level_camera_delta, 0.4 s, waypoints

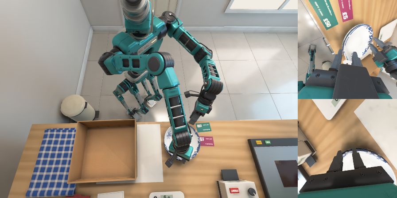R 173 731 8, 16 92 -35, -85 31 42, 31. L 244 688 193, -24 85 -48, -37 -53 -76, 33. Camera 805, 2 91 41, 100 -2 0

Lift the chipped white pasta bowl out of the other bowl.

R503510506501500500501 L492530482501500501500
